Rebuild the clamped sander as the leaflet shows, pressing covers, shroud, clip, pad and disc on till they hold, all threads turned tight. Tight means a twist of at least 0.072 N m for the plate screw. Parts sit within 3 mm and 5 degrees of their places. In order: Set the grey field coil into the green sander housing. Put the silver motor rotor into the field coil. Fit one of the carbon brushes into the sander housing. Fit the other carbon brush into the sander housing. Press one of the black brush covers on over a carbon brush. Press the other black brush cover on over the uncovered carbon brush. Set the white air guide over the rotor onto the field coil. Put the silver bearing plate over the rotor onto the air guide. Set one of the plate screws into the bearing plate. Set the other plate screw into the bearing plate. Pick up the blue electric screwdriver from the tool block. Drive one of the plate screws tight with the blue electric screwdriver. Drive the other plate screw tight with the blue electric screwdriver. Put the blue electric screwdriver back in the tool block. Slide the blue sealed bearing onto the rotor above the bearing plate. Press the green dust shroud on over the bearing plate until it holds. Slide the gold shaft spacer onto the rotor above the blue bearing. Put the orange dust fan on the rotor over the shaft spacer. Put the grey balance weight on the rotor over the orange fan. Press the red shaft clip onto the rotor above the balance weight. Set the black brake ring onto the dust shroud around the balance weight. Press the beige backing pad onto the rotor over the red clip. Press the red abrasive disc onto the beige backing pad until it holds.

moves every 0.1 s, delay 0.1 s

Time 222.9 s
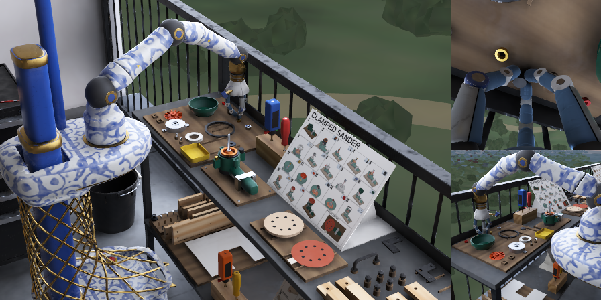C530 R511817875500600500458500591012t500483646i505503645m484510646e453717834

Rt500505498i496498498m505496498
Rt500504499i498499499m504496499
hold
Ri497498498m504496498
Rt500505498i496498498m505496497
Rt500506497i495497497m506495497
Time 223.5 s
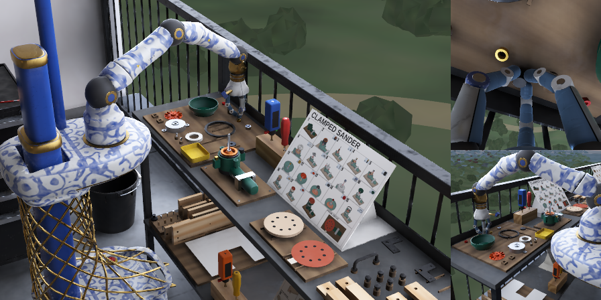C530 R511817875500600500458500591012t500483646i505503645m485510646e453717834

R499499499
R498493495
R495485489501498500500t500504499i498499499m504496498
R491482477500496500500
R486482466500494500500
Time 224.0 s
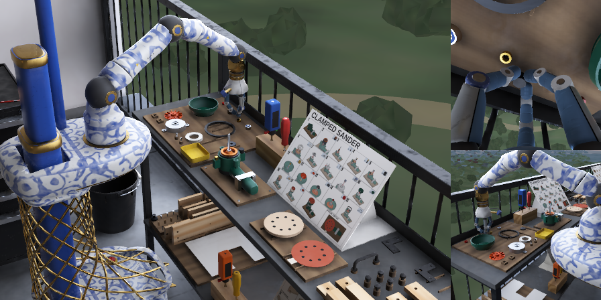C530 R509813872500600501457499590012t500483646i505503645m485510646e452713832

R483484458500493501500t500505498
R481484453500492501500t500505497i496498498m505495497
R480485451499492501500t500506497m506494497
R479485450499492500500i495498497m507494496
R480485450499492500500
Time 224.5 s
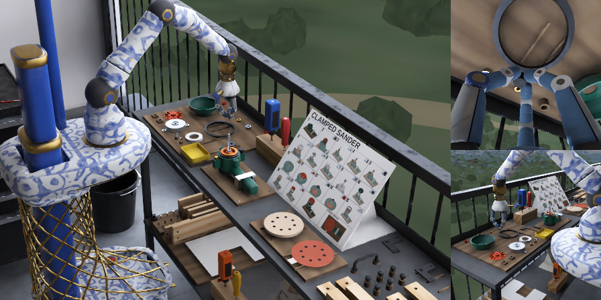C530 R500805849500600501445499584011t500483646i505503645m485510646e446694819

R480485450499492501500
R481486450499492501500i496498498
R481486449499492501500
R483485448499493501500
R485486448499493501500
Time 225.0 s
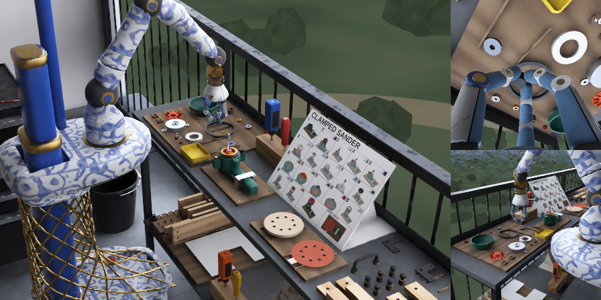C530 R490798823500600501434500575011t500483646i505503645m485510646e437680803

R487487447499493501500e482486477
R490488447499493501500
R493489446500494501500
R497490445500494500500t500505498i498498499m505495497
R502492445499495500500t500506497i497498498m506494496
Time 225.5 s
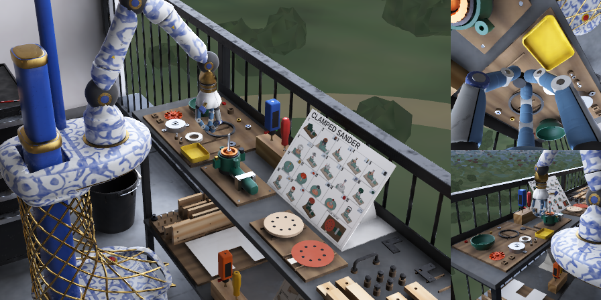C530 R485792795500600501425499566011t500483646i505503645m485510646e428673789

R507494446499496501500m507494496
R511498446499497501500t500505498i497499499m505494497
R511503449499498500500t500504498i499499499m504495497
R508511462499498500500t500505498i498499499m505495497
R505517476i497498498m506494497
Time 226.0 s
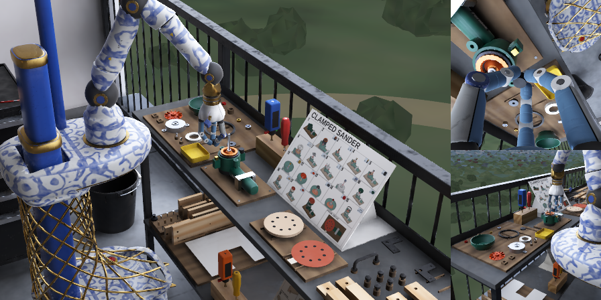C530 R489791767500600501421499561012t500483646i505503645m485510646e430673780

R503512488i498499499m505495498
R501504496t500504498m504495498
hold
hold
R500500500
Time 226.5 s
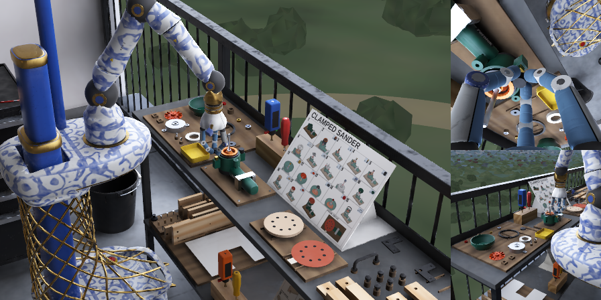C530 R490795763499600500421500561012t500483646i505503645m484509646e435675778

R500502500501500499500
R500505500501500498500
R500506499501500497500
R500506499501500497500
R500505499501500497500
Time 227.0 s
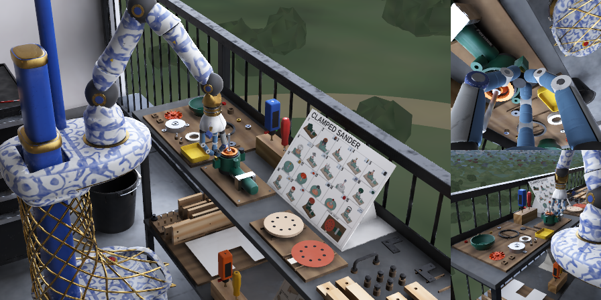C530 R490797763502600501421501561012t500483646i505503645m484509646e435675777

R500504500
R500503501
R500503501501500500500
R500503500m505496497
R500502499
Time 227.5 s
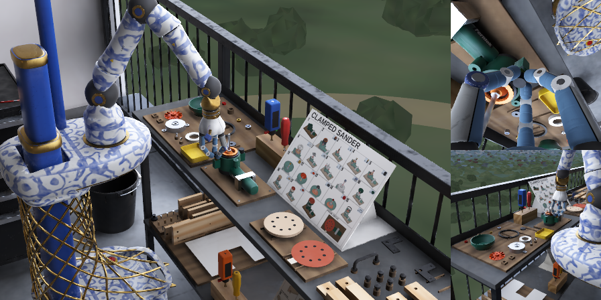C530 R490799763504600503421502561012t500483646i505503645m484509646e436676776

R500502500
R500503500e501501495
Re500501494
R500501500
hold
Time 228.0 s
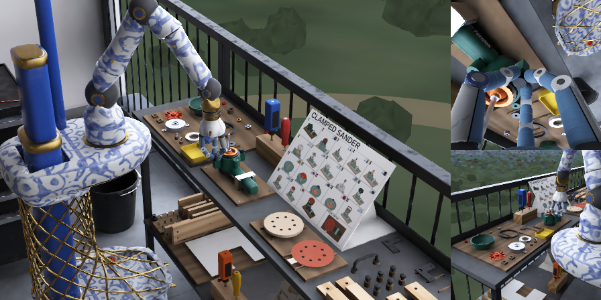C530 R490800763504600503421502561012t500483646i505503645m485510646e436676775

hold
hold
Rt500503499i499499499m503497498
Rt500501500i499500500m501499500
Rt500499500i501500500m499500500
Rt500499500i501501500m499501500
